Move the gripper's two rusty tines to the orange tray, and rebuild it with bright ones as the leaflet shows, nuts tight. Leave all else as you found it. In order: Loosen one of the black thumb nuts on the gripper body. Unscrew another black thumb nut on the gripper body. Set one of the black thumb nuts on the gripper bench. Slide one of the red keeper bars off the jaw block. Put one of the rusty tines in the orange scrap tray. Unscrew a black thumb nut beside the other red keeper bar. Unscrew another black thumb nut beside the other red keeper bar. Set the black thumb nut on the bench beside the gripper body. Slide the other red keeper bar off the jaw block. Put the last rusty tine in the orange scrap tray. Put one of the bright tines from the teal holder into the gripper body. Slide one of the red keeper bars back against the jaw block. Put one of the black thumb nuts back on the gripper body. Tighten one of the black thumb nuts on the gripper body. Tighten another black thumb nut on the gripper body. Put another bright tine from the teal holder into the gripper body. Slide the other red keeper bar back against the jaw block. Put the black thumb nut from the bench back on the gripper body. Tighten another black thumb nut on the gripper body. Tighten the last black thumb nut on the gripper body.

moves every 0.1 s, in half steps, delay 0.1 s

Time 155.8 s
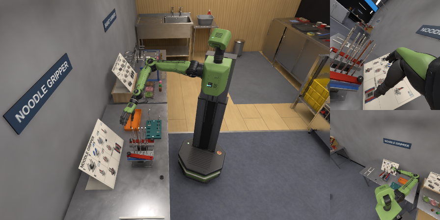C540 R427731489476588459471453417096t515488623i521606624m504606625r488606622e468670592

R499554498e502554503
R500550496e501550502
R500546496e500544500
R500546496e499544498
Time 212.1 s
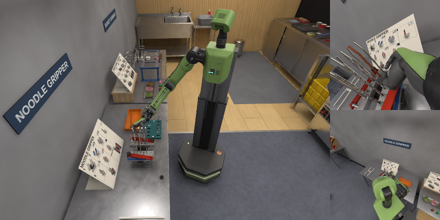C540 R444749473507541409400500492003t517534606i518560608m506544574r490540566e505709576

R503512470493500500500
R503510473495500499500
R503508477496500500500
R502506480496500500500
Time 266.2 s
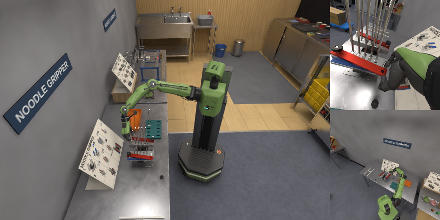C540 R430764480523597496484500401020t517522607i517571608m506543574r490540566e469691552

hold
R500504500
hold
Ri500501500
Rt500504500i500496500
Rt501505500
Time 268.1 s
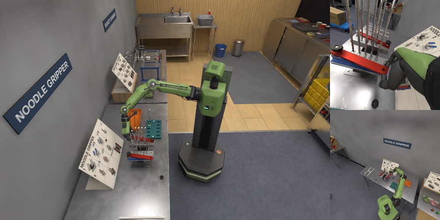C540 R430761480525597495484500401012t517527607i517566608m506543566r490540559e469690552

R502480496499498498500t501510496i502489495m500501498
R501486495501496502500t501512495i502488494m500501498r500501499
R501492490502494508500r499501499
R499498487502492511500m500501499
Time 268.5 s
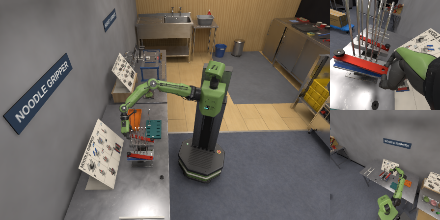C540 R430757479526597496485500401013t517527607i518566608m506544563r490541557e470689551

R499498487501492513500r500501499
R499498487500490512500
R500500488500490512500
R500500488500490512500
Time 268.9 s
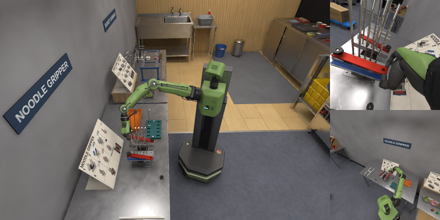C540 R429757477517599498492499400013t517527607i518566608m506545563r490542556e471687548

R501500486500490512500
R501498486500490512500
R501500486502492511500
R500500488501492509500
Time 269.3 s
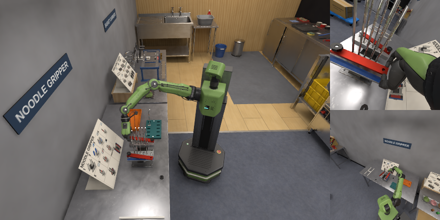C540 R429757474509600499499499400013t518527607i518566608m506545563r490542556e472686546

R500500493500496507500
R501498497499498503500
R500498500
hold
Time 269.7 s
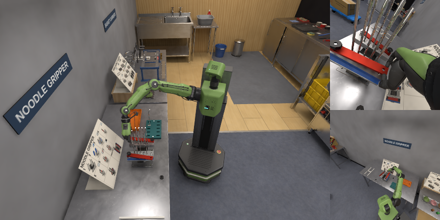C540 R429757473505600500501500400013t518527607i518565608m506545563r490542556e472686545

hold
R500504500
R499506498499500503500
R499510498
R499510498499500503500
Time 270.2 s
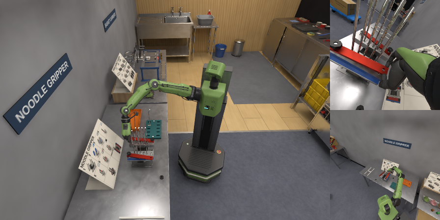C540 R429758473504600499501499400013t518527607i518565608m506545563r490542556e472686545

R500514500501500502500
R500516500500500504500
R499518498500500504500
R499520498500500504500
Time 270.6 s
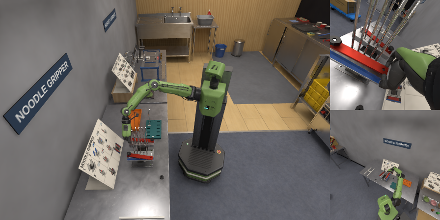C540 R429761473502600500501500400013t518527607i518565608m506545563r490542556e471687545

R499520498500500504500
R498518501499500505500
R498512501
R500504500
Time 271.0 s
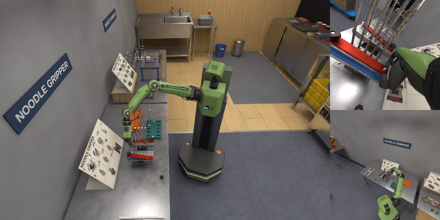C540 R428765473499600499501499400012t517528606i518565608m506545563r490542556e471688545

hold
hold
Rt501510497i501489495r500501500
Rt501504499i501495498
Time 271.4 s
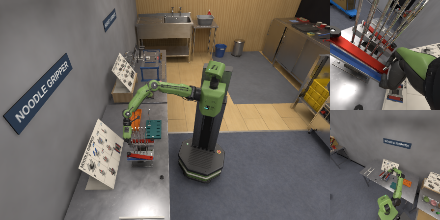C540 R428765473498600499501499400012t517528606i518565608m506545563r490543556e471688545

Rt500499500i501500500r500499500
Rt500498500i500502500r500499500
Rt499497500i499503500
Rt499496500i499504500
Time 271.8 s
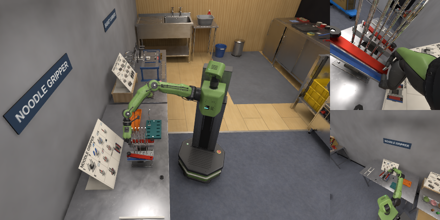C540 R428765473498600499501499400015t518526607i518567608m506545563r490542556e471688545

Rt499496500i499505500m500499504r500499503
Rt500498500i500503500m500498507r500499505
Ri500502500m500498508r500498507
R500486500501500497500m500500506r500499506
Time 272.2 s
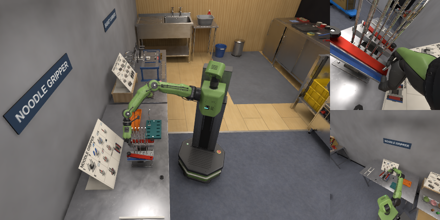C540 R428765473498600499501499400020t517522607i517572608m506543568r490541560e471688545

R500466500500500493500m500501504r500499505
R499456498500500493500m500501503
R502460499500500493500m500500502
R503476501
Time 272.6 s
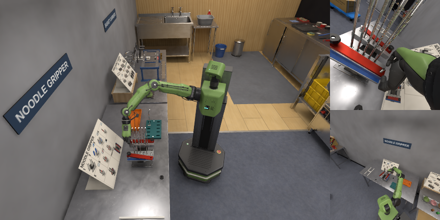C540 R428758473503600500501499400021t517522607i517572608m506544574r490540566e472686545

hold
hold
R500500500
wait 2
R471502515498498508500t499497500i499503500
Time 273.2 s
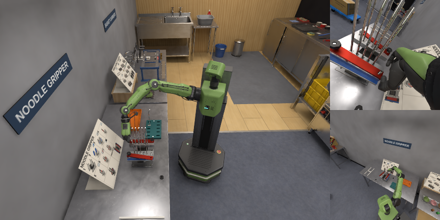C540 R428757473504600500501499400021t517522607i517572608m506544574r490540566e472686545

R445512533493498516500
R440544559494498513500
R456578575497498507500
R479600582500496500500
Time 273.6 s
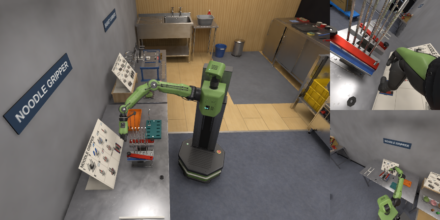C540 R418765483496600496503496400025t516519607i516575608m506544574r490540566e468692552

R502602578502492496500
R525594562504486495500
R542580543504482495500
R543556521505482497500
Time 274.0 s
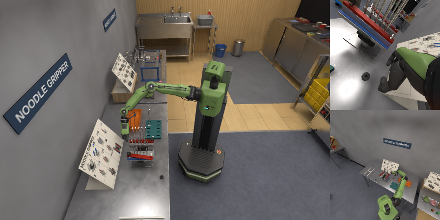C540 R422785496499600498511498401025t516519607i516575608m506544574r490540566e465701560

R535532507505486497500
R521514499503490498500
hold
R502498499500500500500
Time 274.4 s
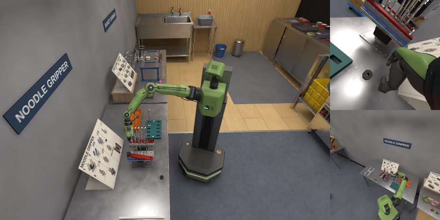C540 R427789497500600500519500402025t516519607i516575608m506544574r490540566e465703560

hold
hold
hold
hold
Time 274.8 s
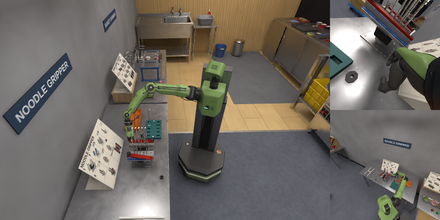C540 R427789497500600500518500402025t516519607i516575608m506544574r490540566e465702560

R512502512500480500500
R526502524500460500500
R538502536496444498500
R542500540495438496500
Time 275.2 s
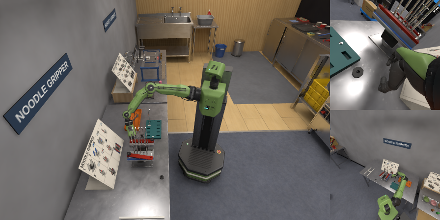C540 R432789502501600498546498411025t516519607i516575608m506544574r490540566e465703560

R541498541492442495500
R537496534491450493500
R529498525494464494500
R519498517495476496500
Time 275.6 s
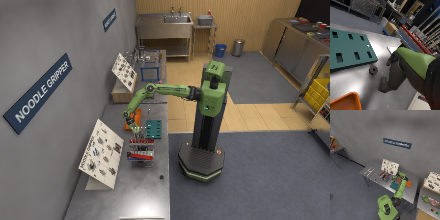C540 R438789508505600494570492429025t516519607i516575608m506544574r490540566e465704560

R510498508499488498500
hold
hold
R500500500500500500500
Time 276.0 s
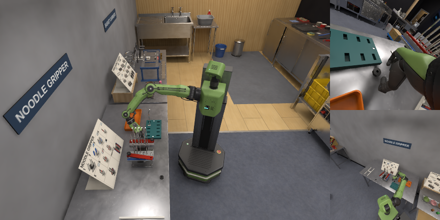C540 R440789509506600494574491433025t516519607i516575608m506544574r490540566e465704560

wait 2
R507500508508512490500
R513502513517524481500
R511504514518526480500
R509506511514522485500
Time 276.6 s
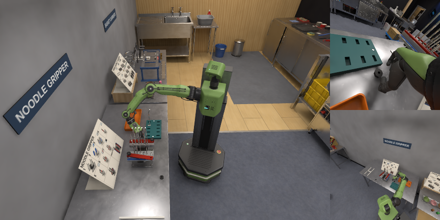C540 R441789511514599500565491425025t516519607i516575608m506544574r490540566e465705561

R505512504508518493500
R503518501503516498500
R500522500500516500500
R500522500500516500500
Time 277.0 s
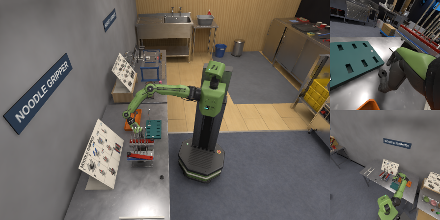C540 R442792512519598503555492417025t516519607i516575608m506544574r490540566e464707563

R500520500500516500500
R500518500500512500500
R500510500500508500500
hold
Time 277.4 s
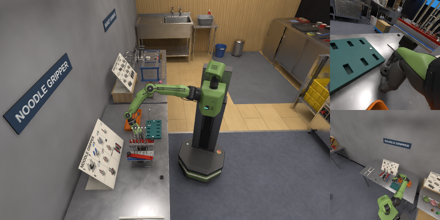C540 R442796512519598501546492411025t516519607i516575608m506544574r490540566e464708566

R500500500
hold
Rt501504500i501496500
Ri501495500
Ri501495500
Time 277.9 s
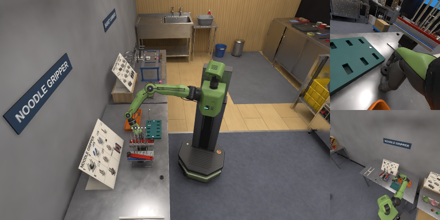C540 R442796512519598501545492411021t517522607i517572608m506544574r490540566e464708566

Ri500495500
Ri500495500
Rt500503500i500495500
Rt500503500i500495500
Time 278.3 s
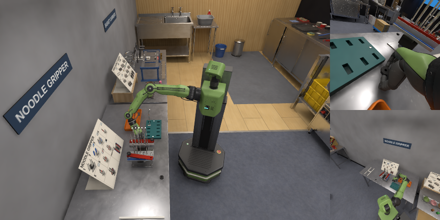C540 R442796512519598501546492411016t517524607i517566608m506544574r490540566e464709566

Rt501504500i501495500
Rt500500499i500498499
Rt500503498i501497498m500500498r500501498
Rm500500497r500500497
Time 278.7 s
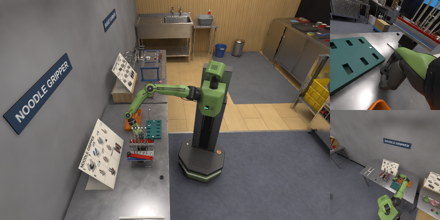C540 R442796512519598501546492411013t517526606i518565608m506544573r490540565e464708566

R500496500500498500500t500505498i501496498m500500497r500500497
R500492500500494500500t500503499i501495498m500500497r500500497
R500490500500492500500m500500497r500500497
R502490499500492500500t500502499m500500497r500500497
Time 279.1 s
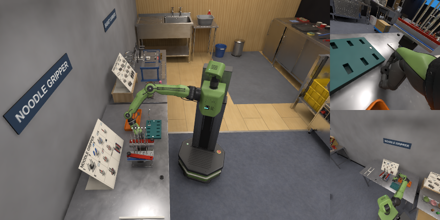C540 R442795512519598501548492413012t518527607i518565608m506544569r490540561e464708565

R502490499500494500500t500501499i500496499m500500497r500501498
R502488499500492500500
R500484500500490500500
R500482500500486500500m500500501r500500501
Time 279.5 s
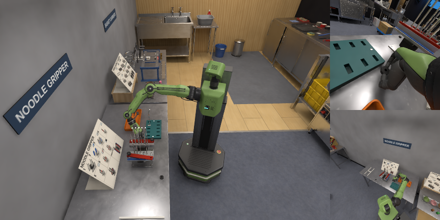C540 R442793512519598502553492416013t518527606i517565608m506544567r490541559e464707564

R502482499500488500500
R502484499500490500500
R502490499500494500500
hold
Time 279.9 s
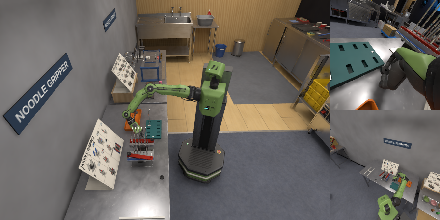C540 R442790512519598504560491420013t518527606i517565608m506544568r490541560e465706561

hold
R492476479500510500500
R481450456501524502500
R473426435501534502500
